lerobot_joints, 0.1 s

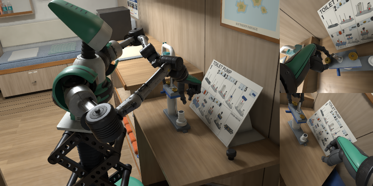R joints 95 60 -69 113 93 -71 3, 490 -142 1043, 0 -1 -100, 65 76 -1, 10, tips 15 29 124, 15 65 125, 7 43 74, -10 40 66, -22 39 59. L joints 114 56 -95 137 68 -106 116, 408 180 990, 0 -1 -100, -77 -64 0, 10, tips 3 -30 124, 27 -65 125, 7 -45 69, -10 -41 62, -21 -41 56. Torso joints 222. Base. Camera 434 -1132 1550, -13 90 -42, 99 9 -10
{"right_j1.pos": 95.3, "right_j2.pos": 60.5, "right_j3.pos": -69.2, "right_j4.pos": 112.8, "right_j5.pos": 93.5, "right_j6.pos": -70.5, "right_j7.pos": 3.1, "right_grip.pos": 11, "right_thumb_x.pos": 15.0, "right_thumb_y.pos": 29.0, "right_thumb_z.pos": 124.3, "right_index_x.pos": 15.3, "right_index_y.pos": 65.0, "right_index_z.pos": 125.2, "right_middle_x.pos": 6.5, "right_middle_y.pos": 43.4, "right_middle_z.pos": 73.8, "right_ring_x.pos": -9.9, "right_ring_y.pos": 40.3, "right_ring_z.pos": 66.0, "right_little_x.pos": -21.7, "right_little_y.pos": 39.0, "right_little_z.pos": 59.4, "left_j1.pos": 113.6, "left_j2.pos": 55.8, "left_j3.pos": -94.8, "left_j4.pos": 136.9, "left_j5.pos": 68.4, "left_j6.pos": -106.3, "left_j7.pos": 115.7, "left_grip.pos": 10, "left_thumb_x.pos": 3.4, "left_thumb_y.pos": -30.2, "left_thumb_z.pos": 124.0, "left_index_x.pos": 26.5, "left_index_y.pos": -65.2, "left_index_z.pos": 124.8, "left_middle_x.pos": 7.0, "left_middle_y.pos": -45.1, "left_middle_z.pos": 69.0, "left_ring_x.pos": -9.7, "left_ring_y.pos": -41.2, "left_ring_z.pos": 61.9, "left_little_x.pos": -21.0, "left_little_y.pos": -40.5, "left_little_z.pos": 55.7, "t1.pos": 222.3, "forward.pos": 0.0, "left.pos": 0.0, "turn_left.pos": 0.0}

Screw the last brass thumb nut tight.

{"right_j1.pos": 95.3, "right_j2.pos": 60.5, "right_j3.pos": -69.2, "right_j4.pos": 112.8, "right_j5.pos": 93.5, "right_j6.pos": -70.5, "right_j7.pos": 3.1, "right_grip.pos": 10, "right_thumb_x.pos": 15.0, "right_thumb_y.pos": 29.1, "right_thumb_z.pos": 124.3, "right_index_x.pos": 14.7, "right_index_y.pos": 65.1, "right_index_z.pos": 125.0, "right_middle_x.pos": 6.5, "right_middle_y.pos": 43.5, "right_middle_z.pos": 73.9, "right_ring_x.pos": -9.9, "right_ring_y.pos": 40.4, "right_ring_z.pos": 65.5, "right_little_x.pos": -21.5, "right_little_y.pos": 39.0, "right_little_z.pos": 59.4, "left_j1.pos": 113.6, "left_j2.pos": 55.8, "left_j3.pos": -94.8, "left_j4.pos": 136.9, "left_j5.pos": 68.4, "left_j6.pos": -106.3, "left_j7.pos": 115.7, "left_grip.pos": 17, "left_thumb_x.pos": 15.4, "left_thumb_y.pos": -26.2, "left_thumb_z.pos": 124.0, "left_index_x.pos": 15.5, "left_index_y.pos": -68.2, "left_index_z.pos": 124.8, "left_middle_x.pos": 6.9, "left_middle_y.pos": -45.1, "left_middle_z.pos": 68.3, "left_ring_x.pos": -9.8, "left_ring_y.pos": -41.2, "left_ring_z.pos": 61.5, "left_little_x.pos": -21.0, "left_little_y.pos": -40.6, "left_little_z.pos": 55.3, "t1.pos": 222.3, "forward.pos": 0.0, "left.pos": -0.1, "turn_left.pos": 0.0}
